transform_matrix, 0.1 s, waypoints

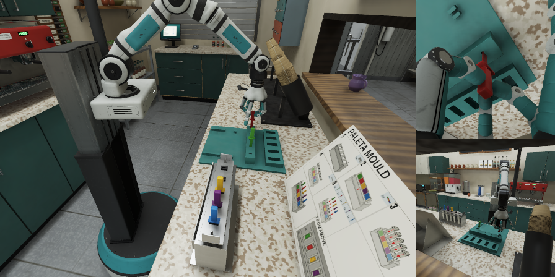R 660 29 116, 0 0 -100, 97 -23 0, 13, tips 0 -14 132, 97 -31 141, 8 12 132, -9 12 132, -98 -32 141. Base. Camera 403 -874 561, 3 84 -54, 100 -4 0
matrix: 0.231 0.973 -0.002 0.660 0.973 -0.231 -0.004 0.029 -0.004 -0.001 -1.000 0.116; gripper: 0.013; thumb: 0.000 -0.014 0.132; index: 0.097 -0.031 0.141; middle: 0.008 0.012 0.132; ring: -0.009 0.012 0.132; little: -0.098 -0.032 0.141
base: 0.000 0.000 0.000

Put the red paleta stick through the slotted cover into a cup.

matrix: 0.224 0.975 -0.002 0.661 0.975 -0.224 0.003 0.028 0.003 -0.003 -1.000 0.148; gripper: 0.000; thumb: 0.000 0.001 0.119; index: 0.092 -0.030 0.144; middle: -0.001 0.000 0.121; ring: 0.000 0.000 0.121; little: -0.093 -0.030 0.144
